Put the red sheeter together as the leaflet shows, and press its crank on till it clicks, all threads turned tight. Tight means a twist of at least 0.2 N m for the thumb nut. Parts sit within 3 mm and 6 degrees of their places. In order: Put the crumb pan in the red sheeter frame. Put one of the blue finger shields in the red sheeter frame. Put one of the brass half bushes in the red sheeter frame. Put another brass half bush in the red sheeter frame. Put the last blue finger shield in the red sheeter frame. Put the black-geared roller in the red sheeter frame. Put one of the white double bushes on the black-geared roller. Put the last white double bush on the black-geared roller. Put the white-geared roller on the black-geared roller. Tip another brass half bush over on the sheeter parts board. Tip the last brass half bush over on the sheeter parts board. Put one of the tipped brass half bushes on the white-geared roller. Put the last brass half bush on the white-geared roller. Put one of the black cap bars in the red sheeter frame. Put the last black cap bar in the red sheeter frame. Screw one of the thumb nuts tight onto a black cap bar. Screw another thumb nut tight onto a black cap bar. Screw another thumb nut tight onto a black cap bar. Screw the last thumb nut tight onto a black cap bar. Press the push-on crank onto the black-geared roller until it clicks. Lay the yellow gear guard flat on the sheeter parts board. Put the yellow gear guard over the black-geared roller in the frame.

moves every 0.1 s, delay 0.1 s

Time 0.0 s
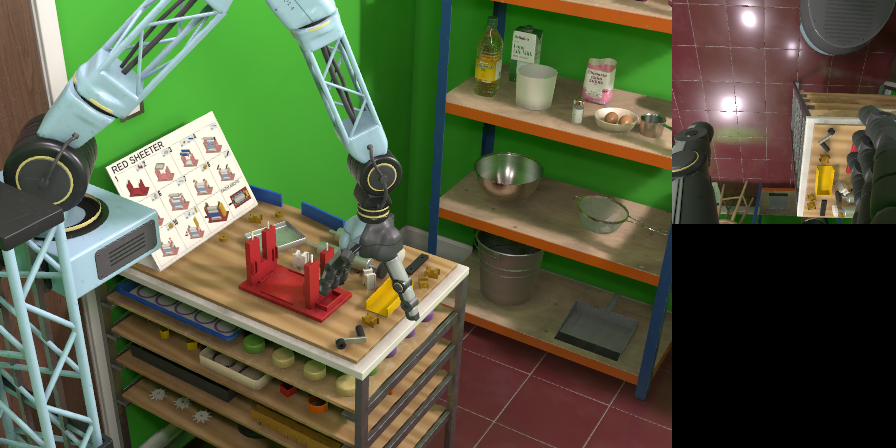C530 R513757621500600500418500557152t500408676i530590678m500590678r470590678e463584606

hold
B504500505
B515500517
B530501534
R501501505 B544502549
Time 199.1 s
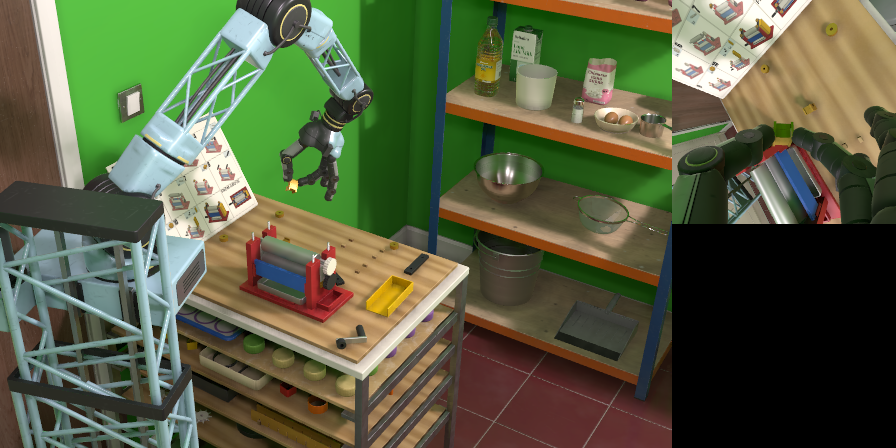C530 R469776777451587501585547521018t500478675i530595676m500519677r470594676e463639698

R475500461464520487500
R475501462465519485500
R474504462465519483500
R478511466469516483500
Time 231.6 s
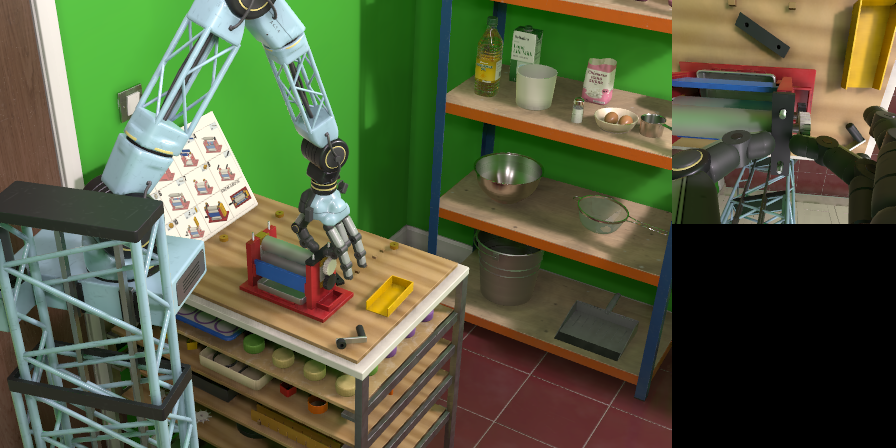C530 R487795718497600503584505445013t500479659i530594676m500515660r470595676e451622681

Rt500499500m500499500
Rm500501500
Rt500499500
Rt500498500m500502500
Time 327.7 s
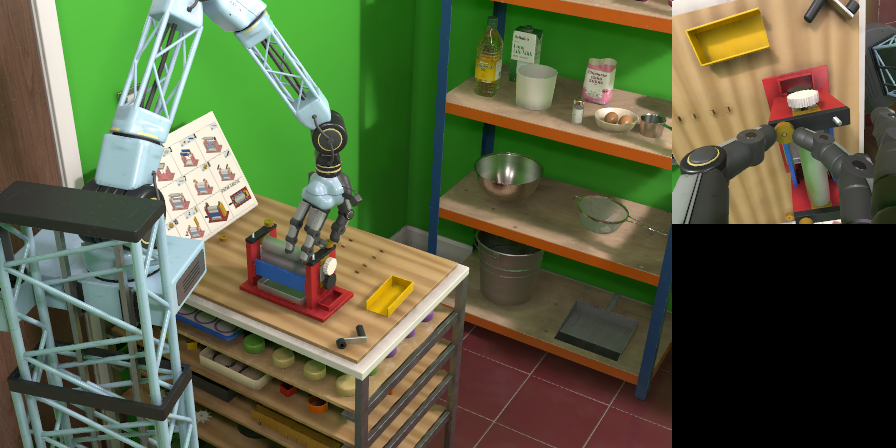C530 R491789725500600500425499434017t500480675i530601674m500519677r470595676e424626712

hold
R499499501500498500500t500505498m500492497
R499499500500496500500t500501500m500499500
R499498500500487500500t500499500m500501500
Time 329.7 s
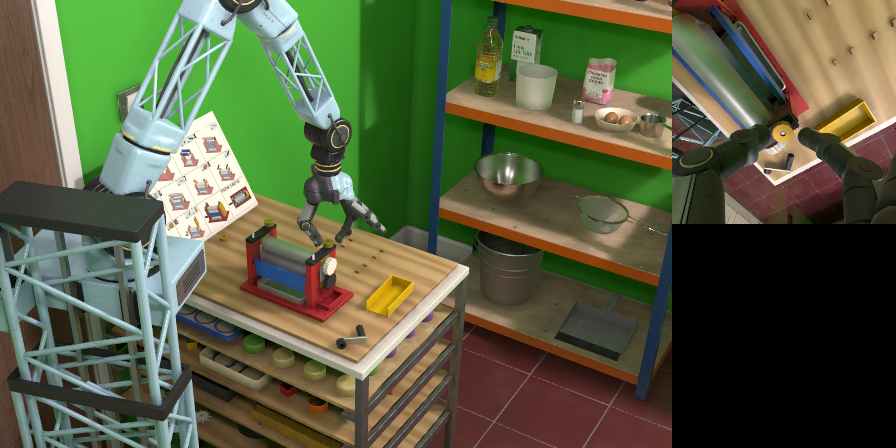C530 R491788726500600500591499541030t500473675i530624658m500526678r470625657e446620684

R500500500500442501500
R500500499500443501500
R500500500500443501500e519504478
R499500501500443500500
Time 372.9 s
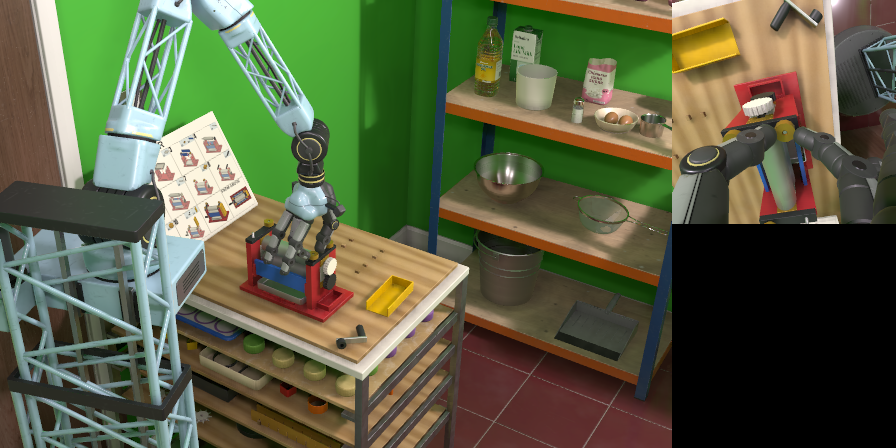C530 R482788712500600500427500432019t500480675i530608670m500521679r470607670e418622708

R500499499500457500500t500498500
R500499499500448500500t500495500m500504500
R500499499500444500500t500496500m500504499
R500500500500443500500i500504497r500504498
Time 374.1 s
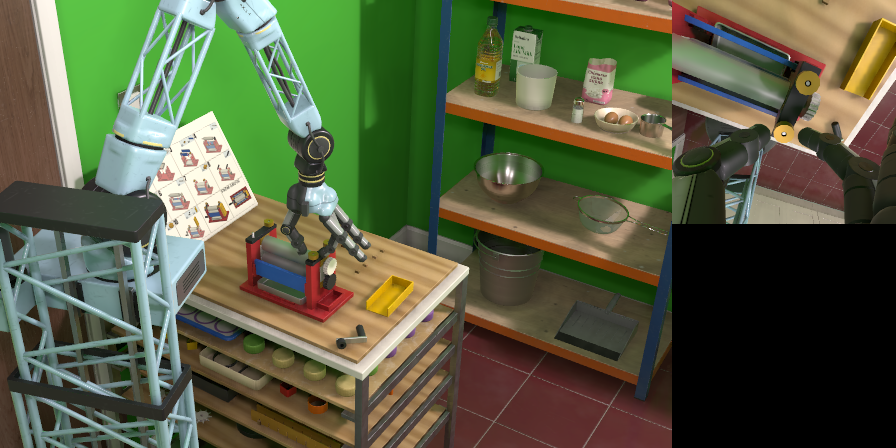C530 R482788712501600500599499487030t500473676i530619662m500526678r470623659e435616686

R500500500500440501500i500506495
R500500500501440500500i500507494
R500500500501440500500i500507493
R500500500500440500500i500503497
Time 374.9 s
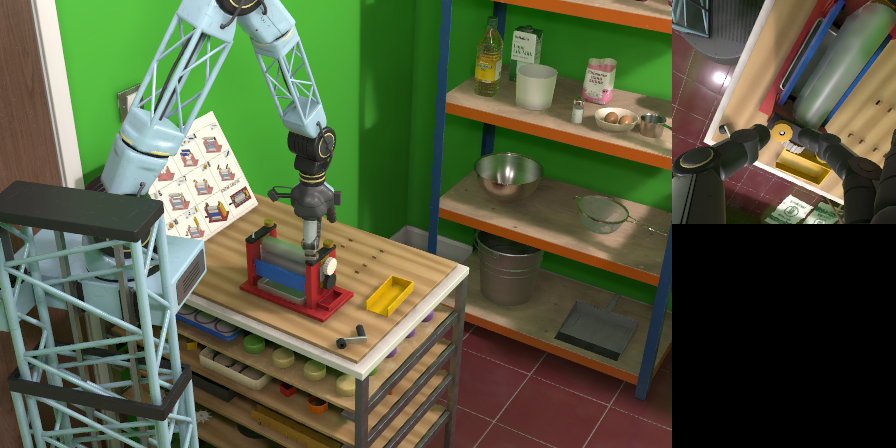C530 R482787713500600500501500600030t500472676i530622659m500526678r470623659e447616670

R499500500500443500500
R500500500500442500500
R500500500500442501500
R500500499500443501500e519508475
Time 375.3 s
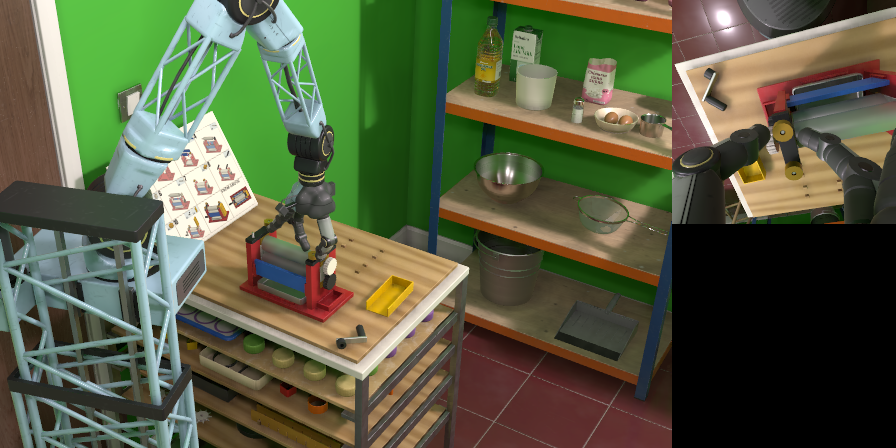C530 R482787712500600500428500569030t500472676i530622659m500526678r470623659e453618663

R500501499500444501500
R500501499501444500500
R500500500501453500500
R499500500500473500500
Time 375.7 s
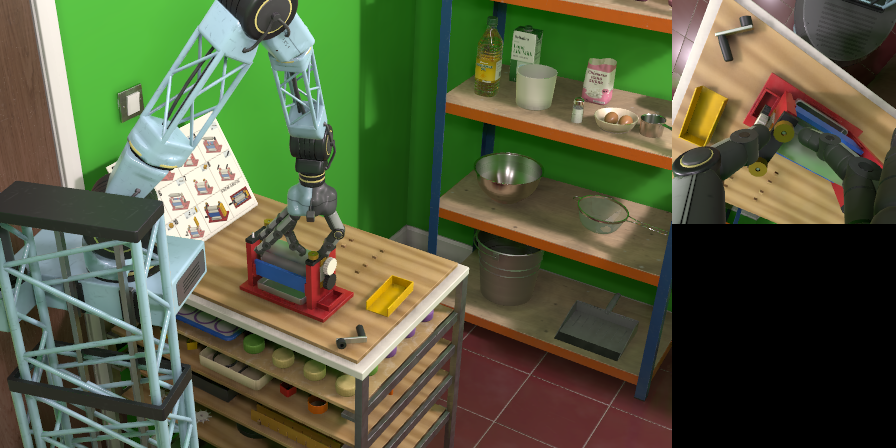C530 R482788712500600500400500497031t500472676i530622659m500526678r470623659e460621654

R500500500500491500500
hold
R500500500
Rt500501500i500503498r500502498
R499502500500501500500t500505500m500496500
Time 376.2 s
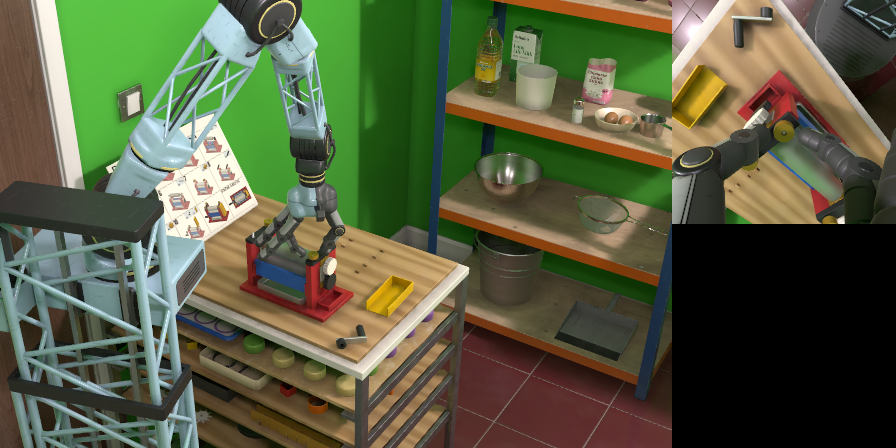C530 R482788712500600500402500482031t500472676i530622659m500526678r470623659e462622651

R499504500500502500500m500493500
R499504500500504500500t500505500m500491500
R500502500500507500500t500505500m500496500
R500500500500516500500t500502499m500498499
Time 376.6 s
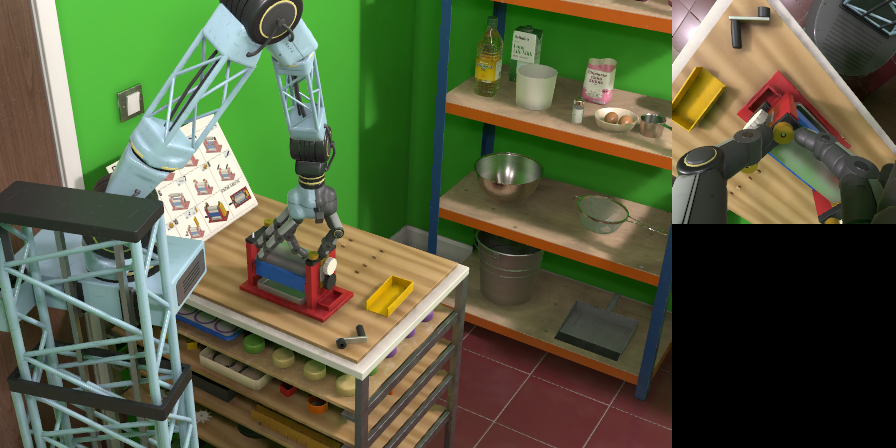C530 R482789712500600500401500485021t500476676i530624657m500521678r470622659e463622652

R500500500500527500500t500512495i500496504m500483493r500499500
R499500500500540500500t500521491i500493506m500468485r500496503
R500500500500549500500t500526488i500493506m500462480r500493506
R500500500500555500500i500492506r500494505
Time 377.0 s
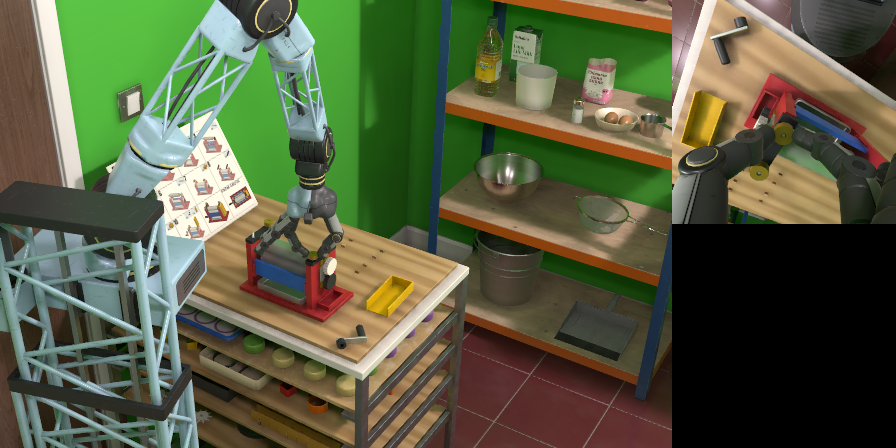C530 R482789712500600500402500520017t500478675i530622660m500518677r470618663e460621656

R500500501500557500500t500526488i500492506r500495503
R500499501500558500500i500492506r500496503
R500500501500558500500i500492505r500497502
R500500501500558500500t500525489i500492505
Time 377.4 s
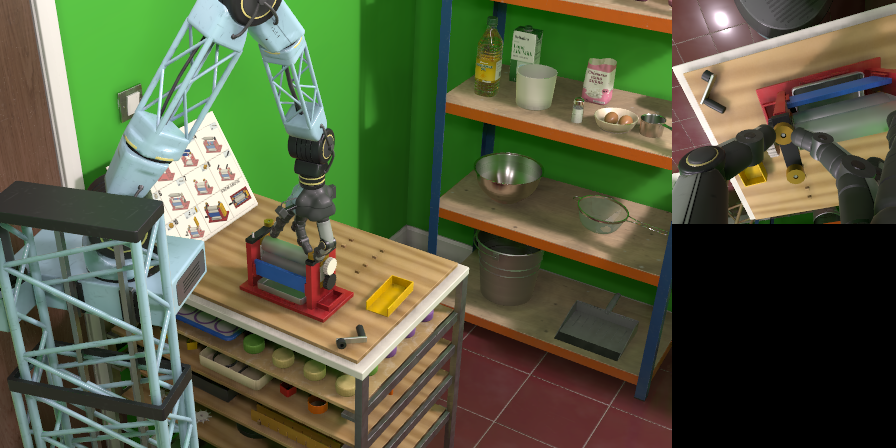C530 R482789712500600500445500584016t500479675i530612667m500518677r470608670e453618664

R500500501499558500500i500492505m500464481
R500500501500558500500i500492505
R500500500500558500500i500494503r500499501e487498516
R500500500500558500500
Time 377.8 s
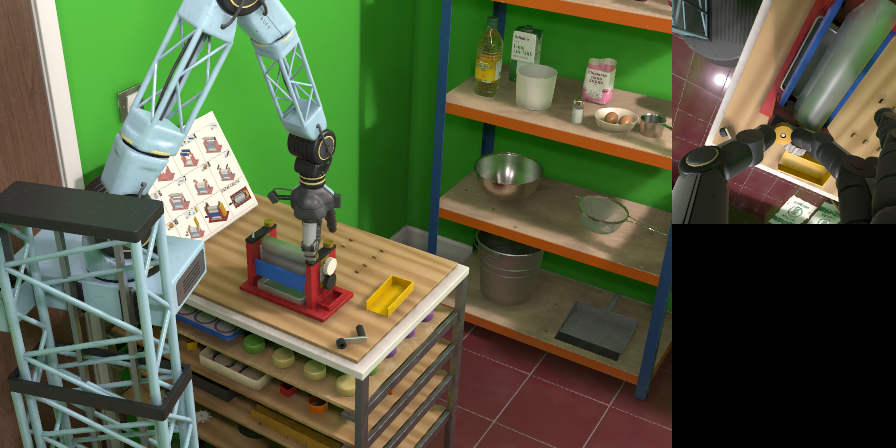C530 R482789712500600500524500597016t500479675i530603673m500518677r470608670e447617673

R500500501500558500500
R500500501500558500500i500497501m500465481r500500499
R500500500500559499500
R500500500499559499500t500524489i500496501
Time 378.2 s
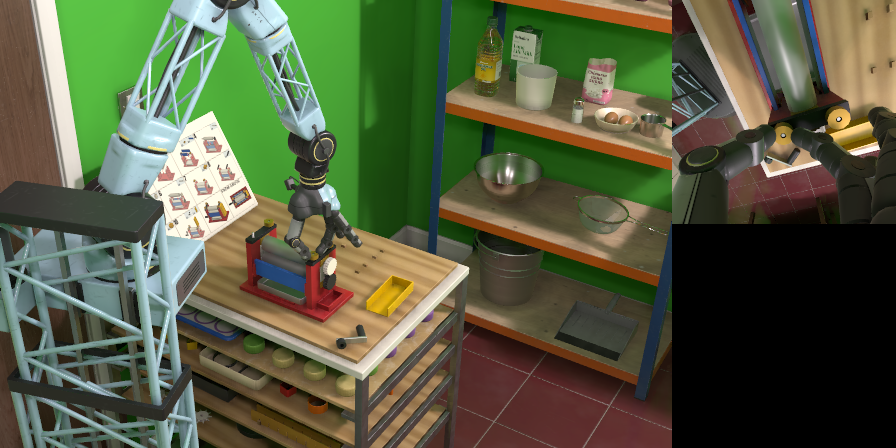C530 R482789712500600500587500549016t500479675i530598675m500518677r470606672e441616679

R499501501499558500500
R499502500500558500500t500521491m500470486
R498505500500558500500t500513494i500501500
R497505501500558500500i500501500m500474487
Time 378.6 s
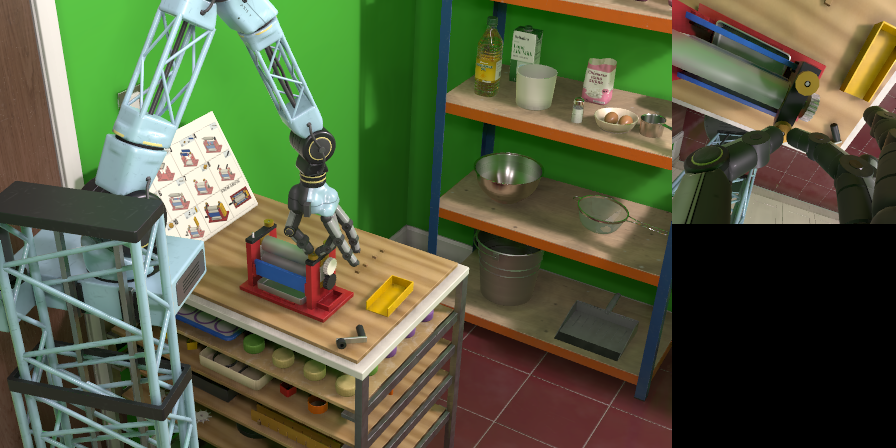C530 R482788712500600500595500469002t500487672i530594676m500513675r470602674e434616687

R497505501499558500500t500512495m500476488e489506522
R497505502499558501500t500510496m500477489e489506522
R497505502500558501500t500509496i500499500m500479490
R498505502500558500500t500508497m500480491
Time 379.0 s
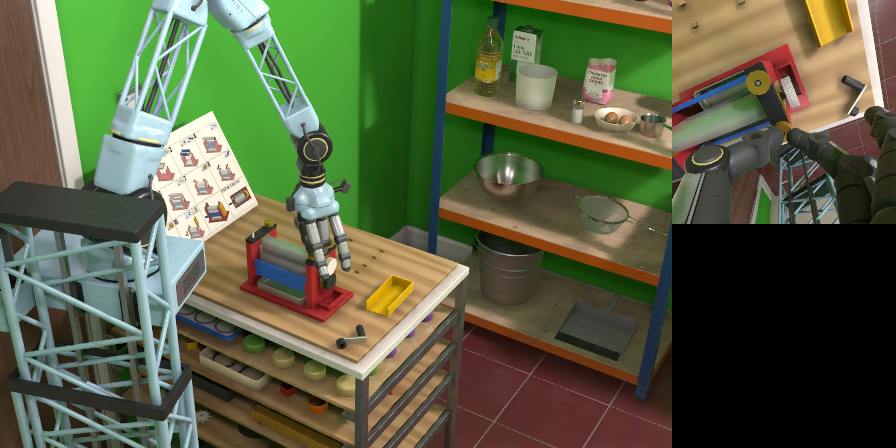C530 R482788712500600500543500410002t500487672i530595676m500513675r470602674e429617694

R497506502500558500500
R496506502499543501500m500479491
R495506503500521501500t500507497m500480491r500506496
Rm500481492
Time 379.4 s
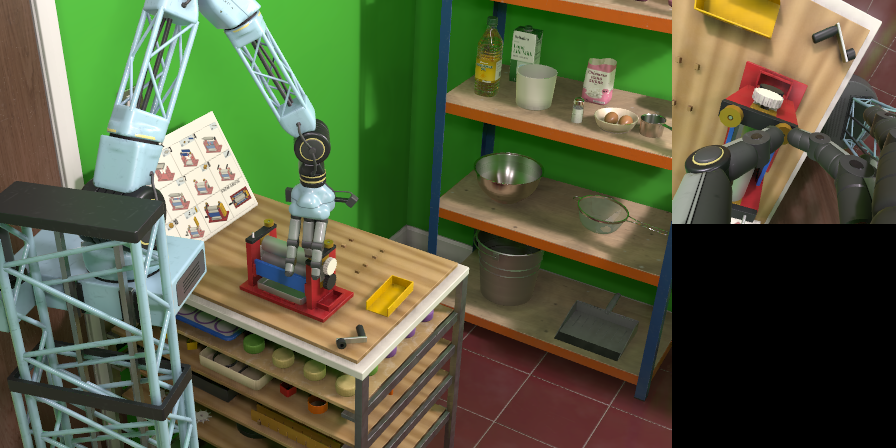C530 R483787711501600500470500405003t500488672i530594676m500514675r470602674e422620702

hold
hold
R496506504500516501500
R496506504500530501500
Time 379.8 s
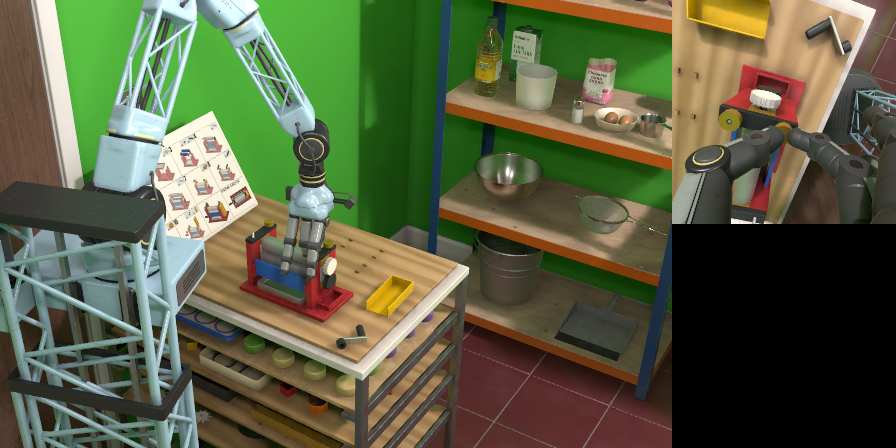C530 R482787711501600500465500406003t500488672i530594676m500514675r470603674e422620703

R497506503500525501500
hold
hold
hold
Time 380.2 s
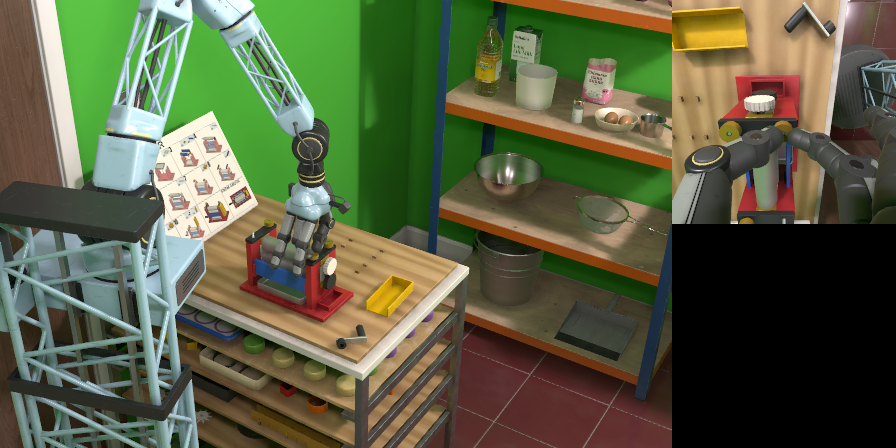C530 R482787711500600500440500420004t500487672i530594676m500514675r470603674e419621707

R499506503500500500500t500505498i500503499m500483493r500507496
Rt500497501i500515493m500494498r500509494
Rt500487503i500519490m500508502r500516489
Rt500484504i500521487m500513503
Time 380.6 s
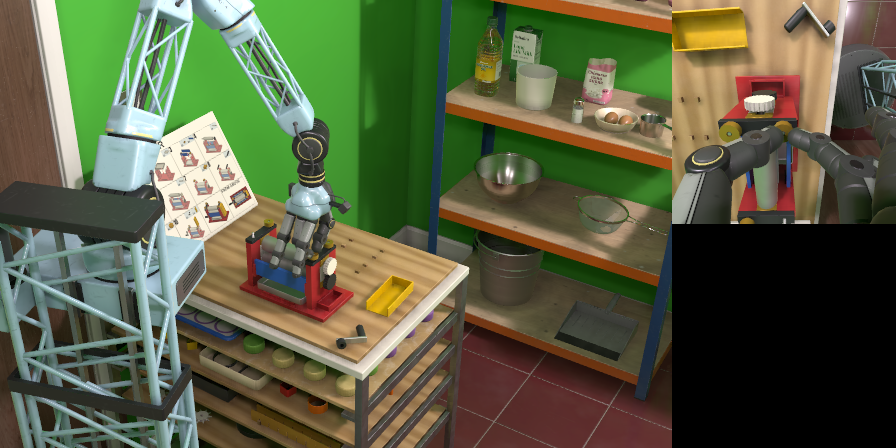C530 R482787711500600500440500420004t500487672i530599674m500514675r470606672e419621707

R499506502t500481504i500516489m500515503
Rt500486503i500512490m500515504
Rt500495501m500514504r500505496
Ri500504496m500502501r500505496
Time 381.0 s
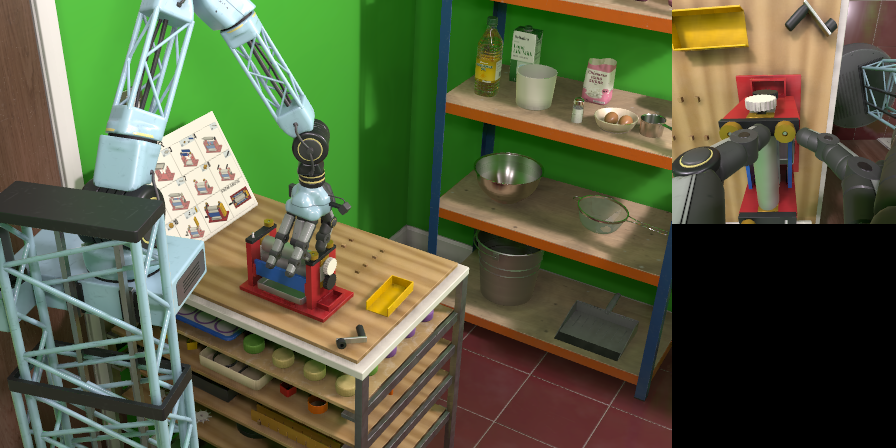C530 R482789712500600500440500420033t500471676i530621660m500527678r470617664e420622707

Rt500501500i500505496m500497500r500505496
Rr500505495
Rt500501500i500503497r500504496
Rr500504496
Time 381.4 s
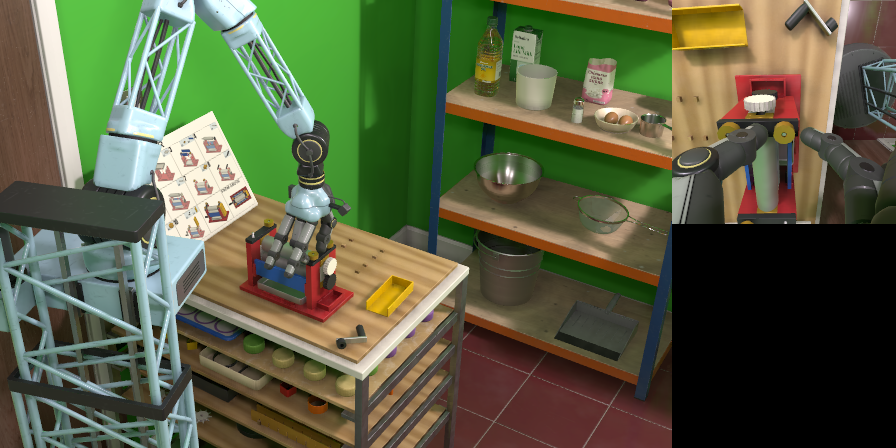C530 R482789712500600500440500420035t500470676i530624658m500528679r470621660e420622707

Rr500503497
R500499501t500501500m500499500
R499492505500498500500
R497484510500495500500r500503497
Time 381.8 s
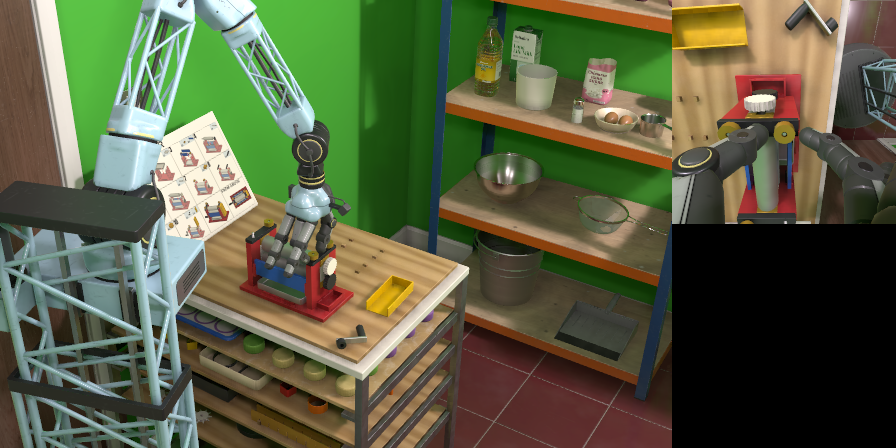C530 R482789712500600500440500420033t500471676i530625657m500527679r470619662e420622707

R494476523499490501500r500503497
R492472535499485501500r500503497
R490472549499479501500r500503497
R488475557499475502500r500503497
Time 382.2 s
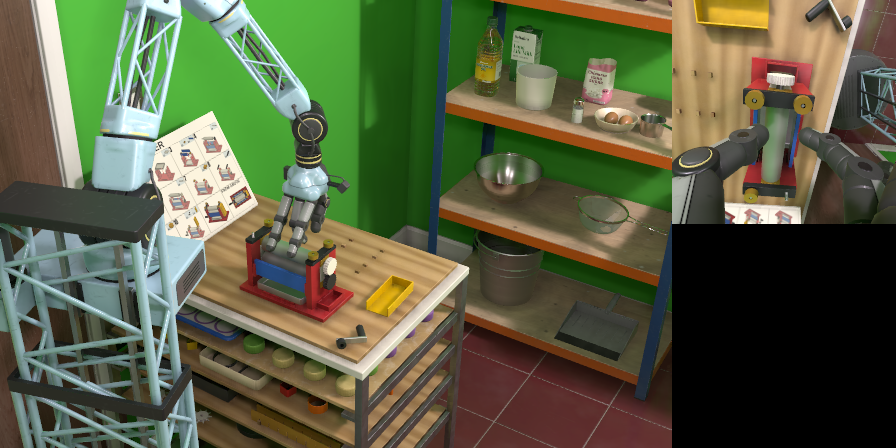C530 R479779723499600499453499412033t500471676i530625657m500527679r470617663e412619706

R486481562499472502500
R486488564499472502500r500505496
R486494565499471503500
R486497566500471503500r500505496
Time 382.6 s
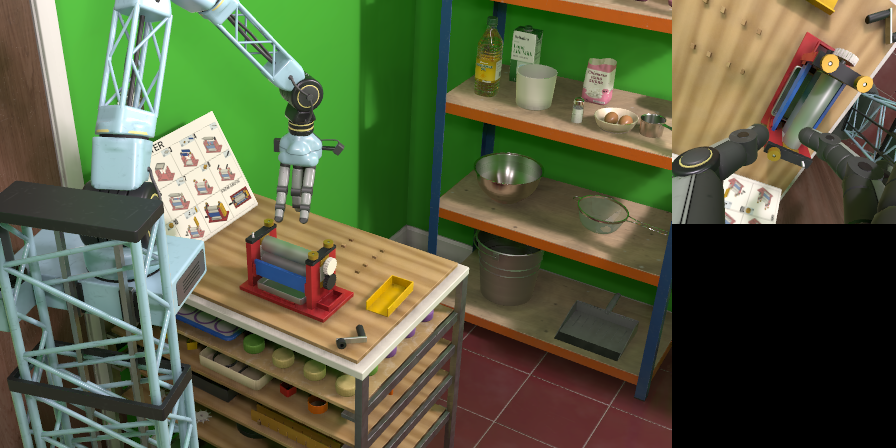C530 R473772747498600496490496401032t500471676i530625657m500527679r470617663e405620708

R485500567500471503500r500505496
R485500566500471503500r500504496
R484500566501470504500
R485501566501471504500r500504496
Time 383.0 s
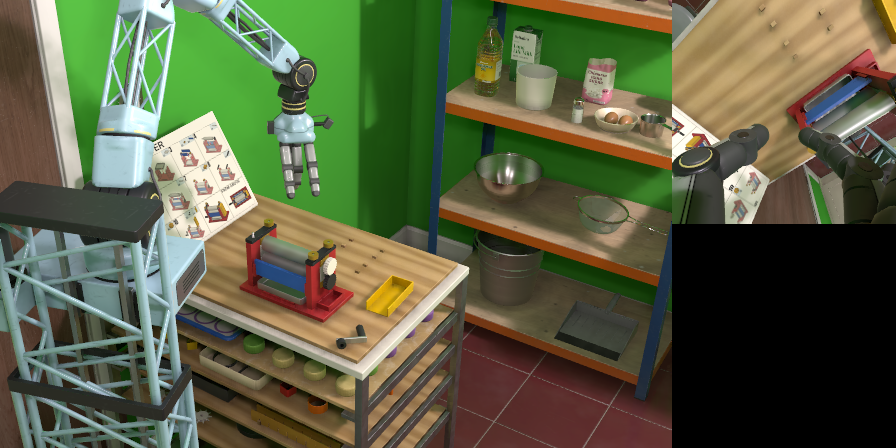C530 R467771774496600493531495405032t500471676i530625657m500527679r470621660e404626718

R485501566501471504500
R486502565501471504500
R487508562502473504500
R489517557502475504500
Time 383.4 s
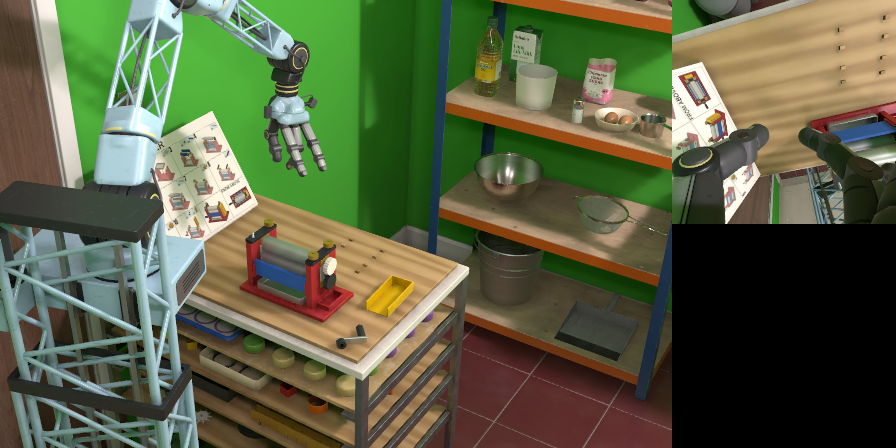C530 R460772801493599491567497426032t500471676i530625657m500527679r470621660e407636729

R490530550502479504500
R490542544501481504500
R492552538501484503500
R493557535502485502500
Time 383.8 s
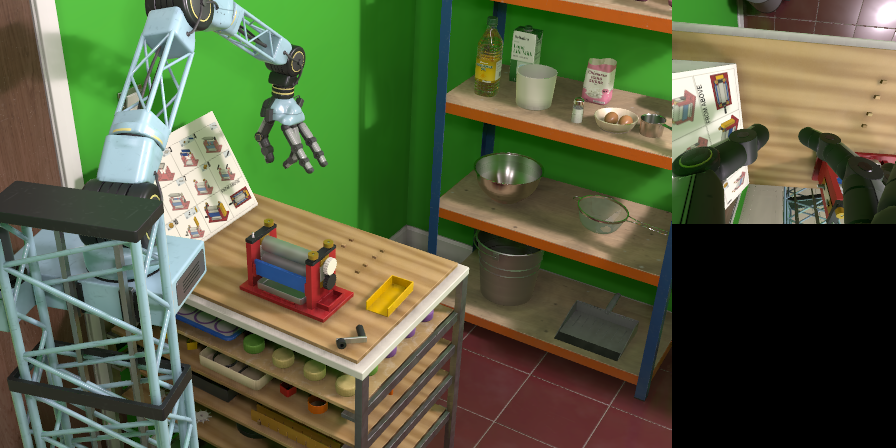C530 R455785820491599488586502449032t500471676i530625657m500527679r470621660e411652741

R494558533502486502500
R493555531502486502500
R495546526502489502500
R496535519502492502500
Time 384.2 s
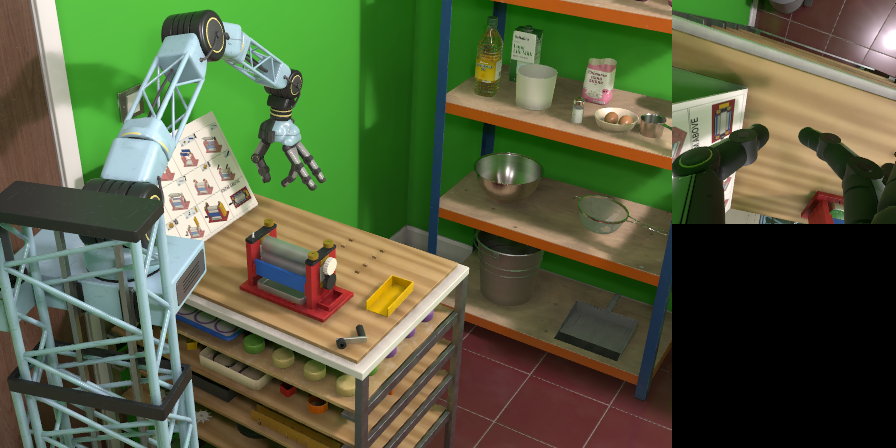C530 R452807833490599487595505468032t500471676i530625657m500527679r470621660e416674753

R499519510502496501500
hold
hold
hold
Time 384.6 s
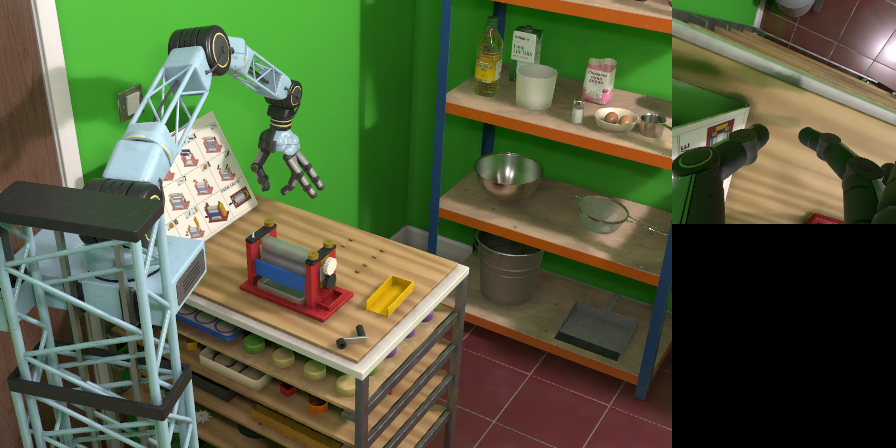C530 R451814837490599488596507473032t500471676i530625657m500527679r470621660e418684756

R500500500
R499501500 B501500499
R499500500 B509500499
B520500499
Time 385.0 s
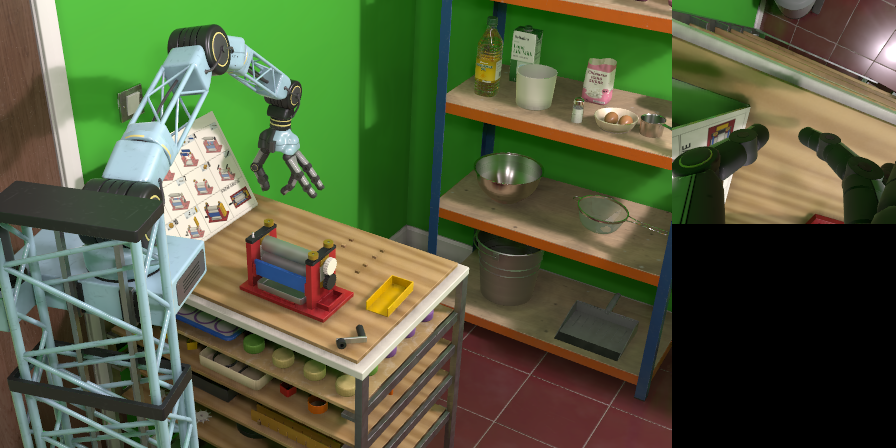C530 R451814837490599489596507473032t500471676i530625657m500527679r470621660e418683756

Rr500505496 B527500496
B521499490
Rr500503497
hold
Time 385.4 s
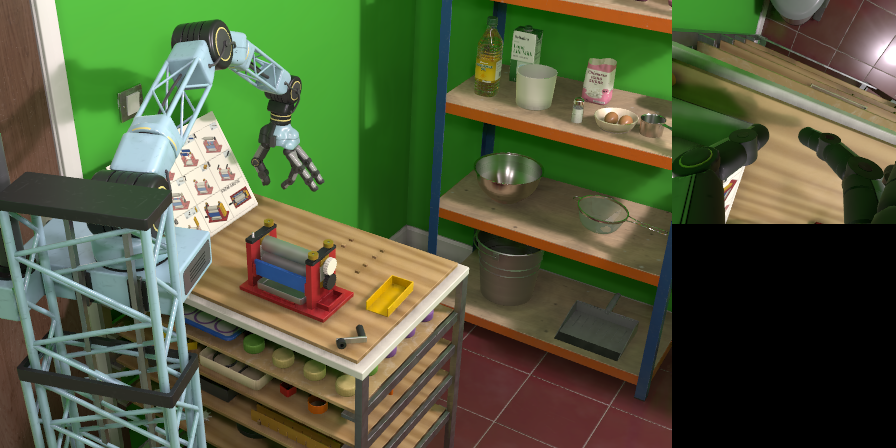C530 R453814847490599488596506473032t500471676i530625657m500527679r470625657e419683765

hold
hold
hold
hold
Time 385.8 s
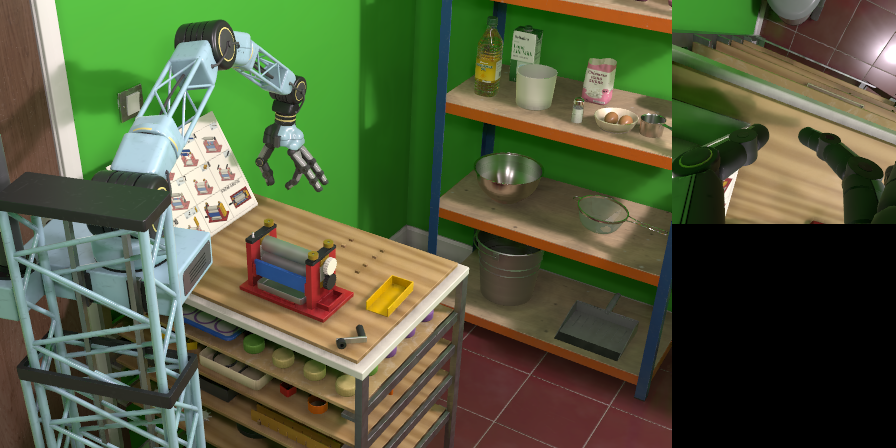C530 R454814846490599489596507472032t500471676i530625657m500527679r470625657e421683765

hold
hold
hold
hold
R493500505 B500500500
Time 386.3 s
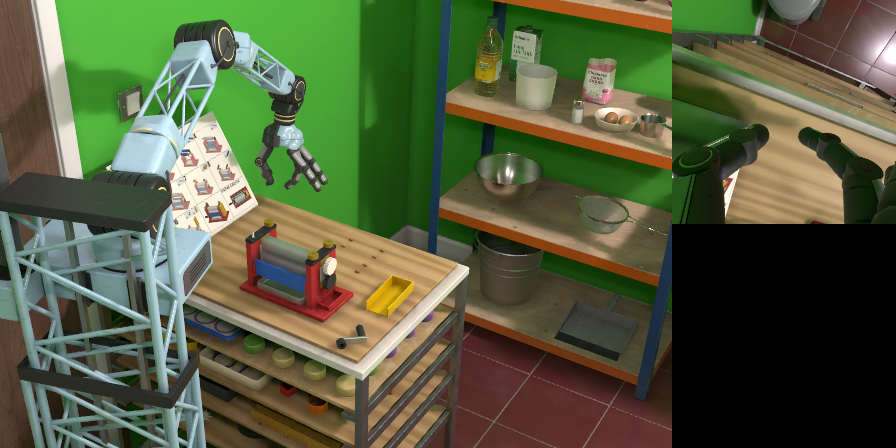C530 R454814846490599489596507473032t500471676i530625657m500527679r470625657e420683765

R485501511
R476502518
R473503522
R469504525
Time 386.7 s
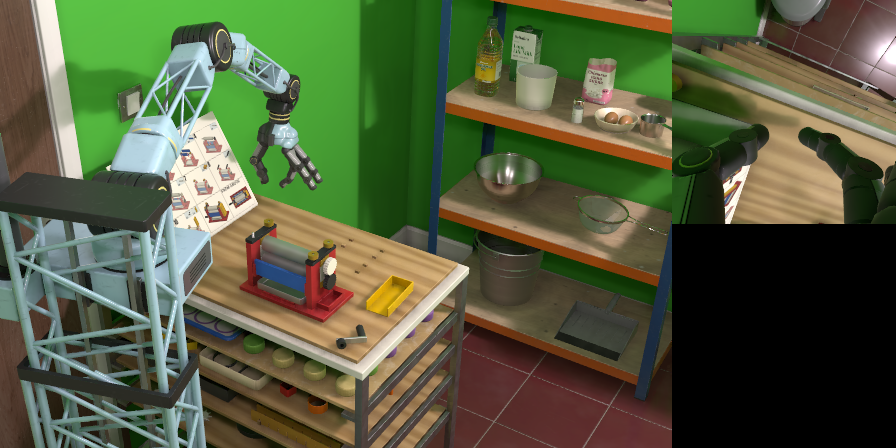C530 R448814849490599488596507472032t500471676i530625657m500527679r470625657e418685766

R467504525
R467503525
R469503522
R472503519
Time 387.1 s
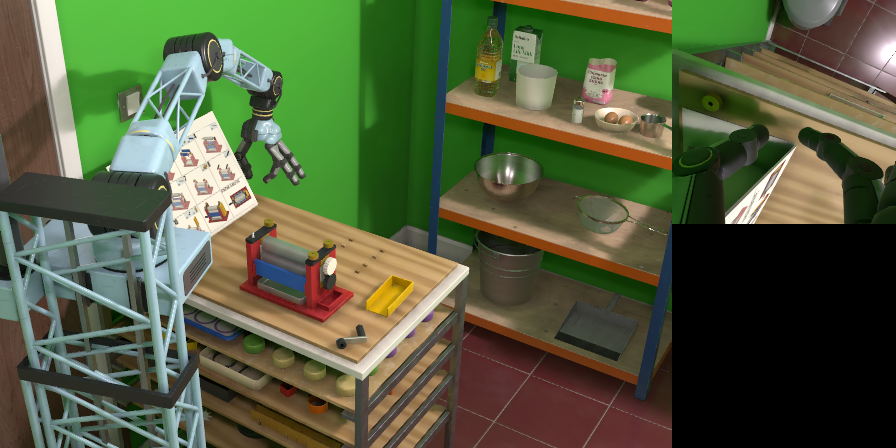C530 R436815859490599488596507473032t500471676i530625657m500527679r470625657e411693770

R474502515
R476501512
R478502509
R479502509
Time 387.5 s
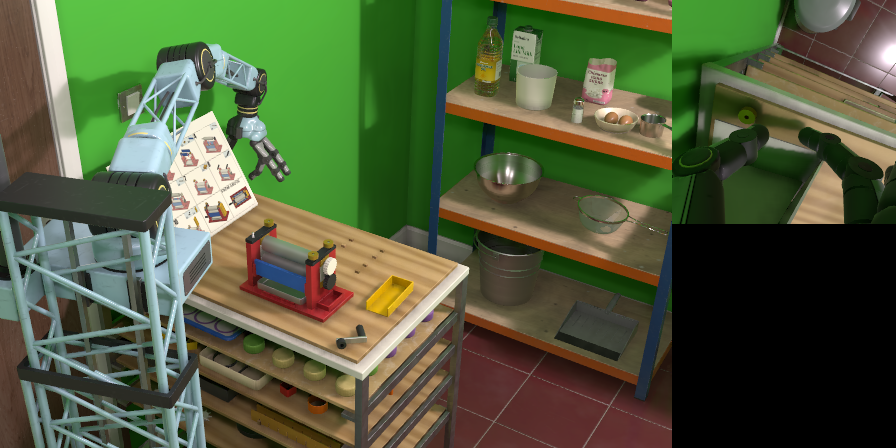C530 R425816866490599488596507472032t500471676i530625657m500527679r470625657e407700772

R480502508
R483501507
R487501504
R493500503
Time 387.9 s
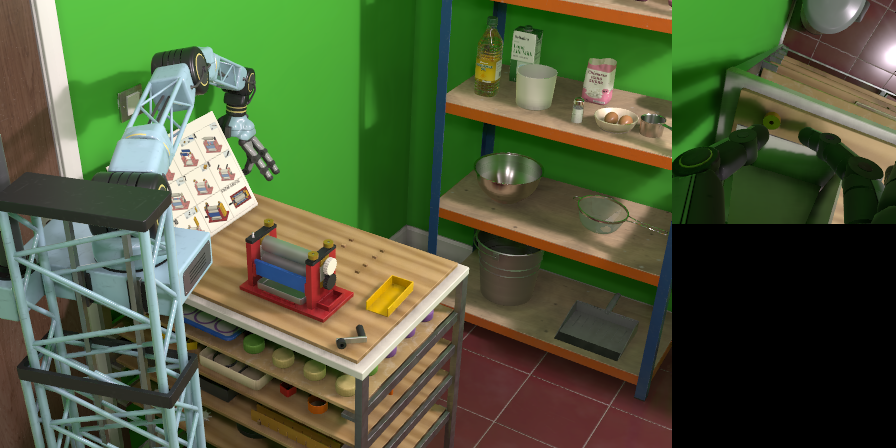C530 R417817869490599488596507472032t500471676i530625657m500527679r470625657e403703773

hold
hold
hold
R496505497
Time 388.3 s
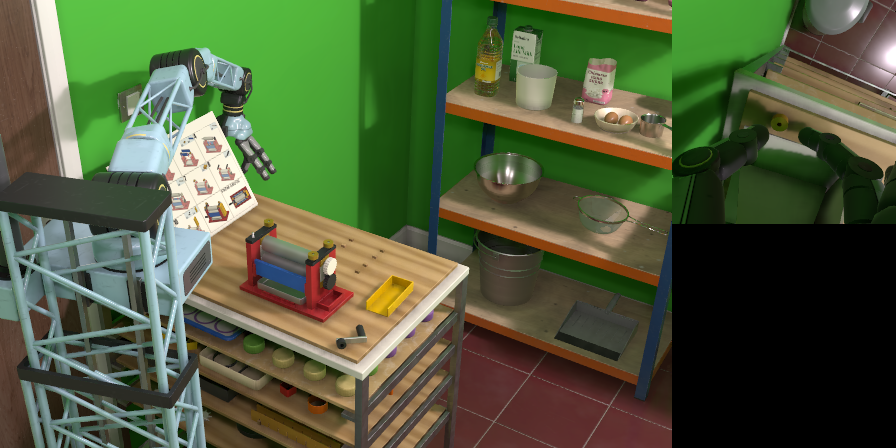C530 R415817870490599489596507472032t500471676i530625657m500527679r470625657e402704773

R492512495
R492517495
R495517498
R498515498
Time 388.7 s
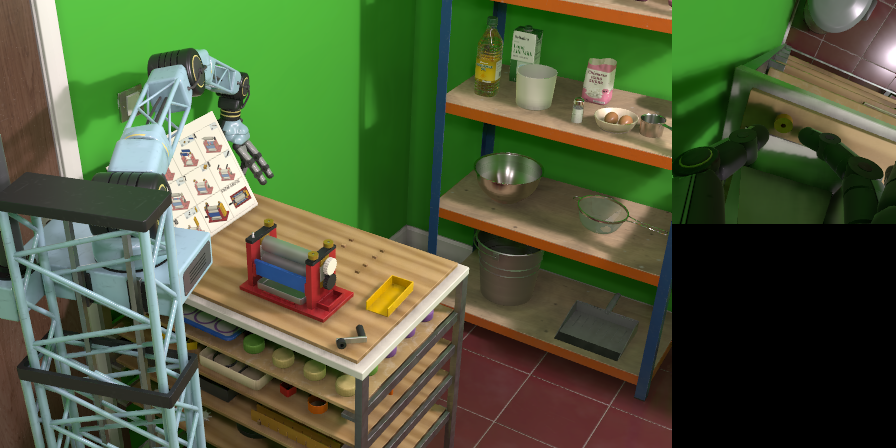C530 R412821868490599489596507473032t500471676i530625657m500527679r470625657e401704773

R499512499
R500507500
hold
hold
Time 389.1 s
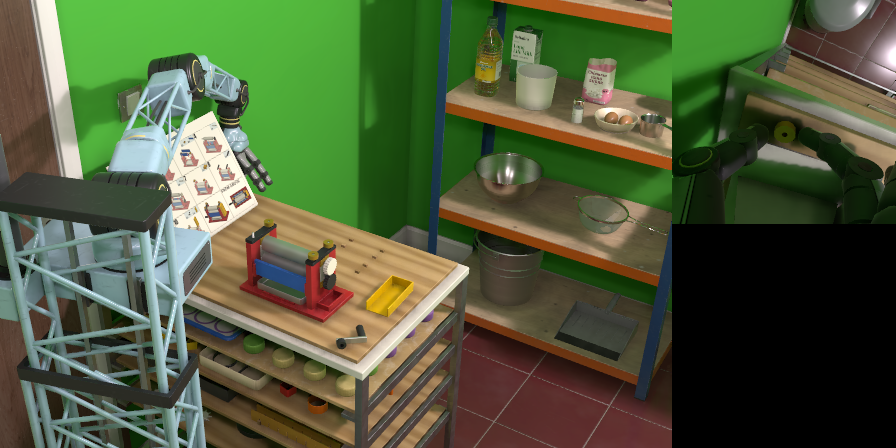C530 R412826868490599488596507472032t500471676i530625657m500526678r470625657e400707773

hold
Rt500502500m500498500
R500500500t500506500m500495500
hold
Rt500506500m500495500
Rt500506500m500495500
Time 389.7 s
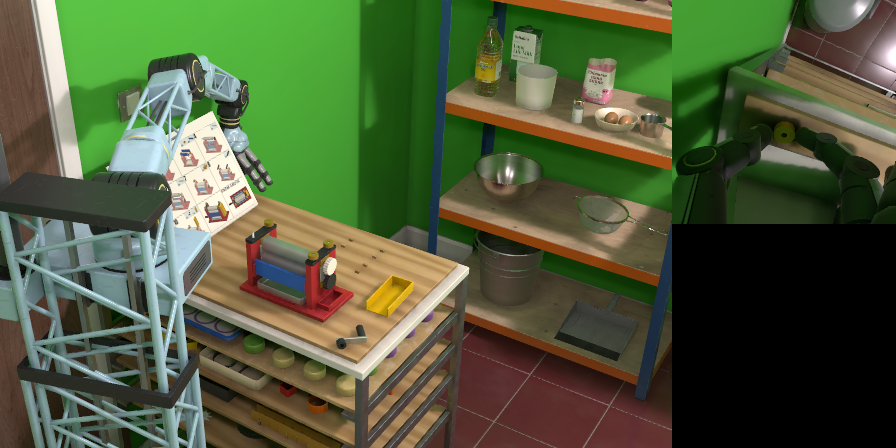C530 R412826868490599488596507472023t500476676i530625657m500522678r470625657e400707773

Rt500503499m500496499r500499501
Rt500507497i500495505m500488496r500495505
Rt500512495i500493506m500480492r500493506
Rt500514495i500493506m500478491r500493506
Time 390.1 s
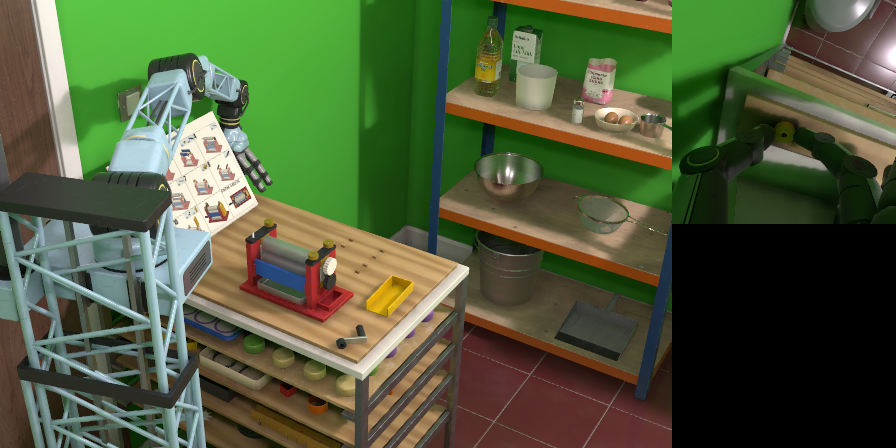C530 R412826868490599489596507472018t500478676i530623659m500520678r470623659e400707773

Rt500514495i500492506m500478491r500492506
Ri500492506r500492506
Ri500492506r500492506
Ri500492505m500482493r500492505
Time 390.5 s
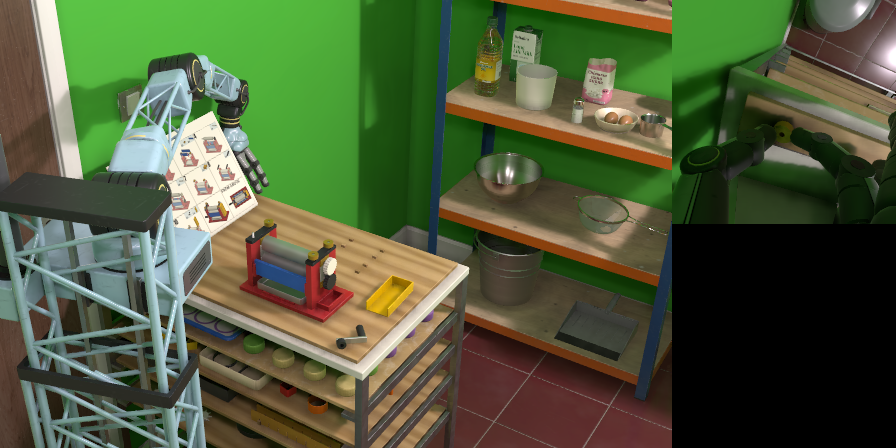C530 R412825868490599489596507472005t500483674i530613666m500511675r470613666e400707773

Rt500509497i500492505m500491497r500492505
Rt500507498i500493504m500494499
Ri500493504r500494503
R500502500t500503499i500498501m500496499r500498501
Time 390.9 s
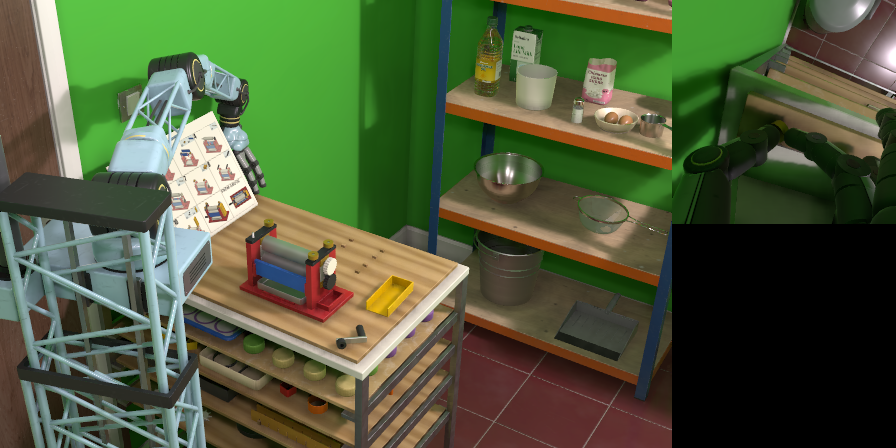C530 R412825868489599489596507472004t500484674i530604672m500510675r470605672e400706773

R500500500t500499500i500504498m500499499r500503498
R500499500i500505497m500499499
R500498500t500499500m500500499
R500498499t500498500
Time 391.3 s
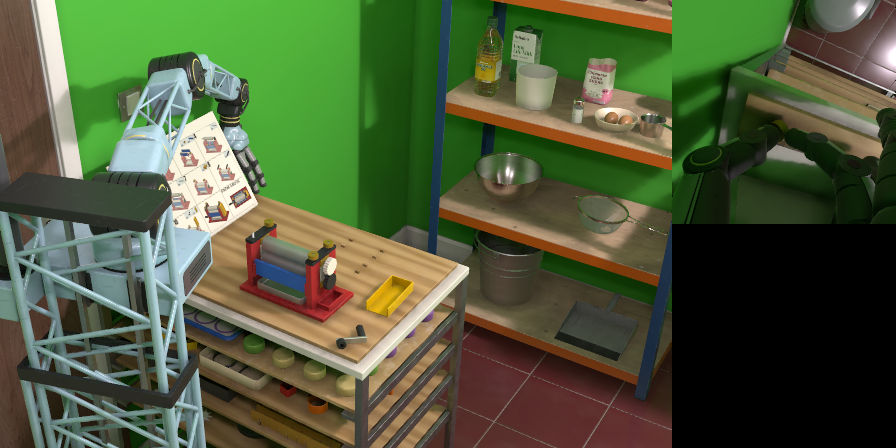C530 R412825868490599489596507472005t500483675i530606671m500511675r470606671e400706773

R500497499m500502500
R500495500t500493501i500507496m500508502r500507496
R500492500t500490501i500512492m500513503r500512492
R500492500t500491501i500513490m500513503r500513490
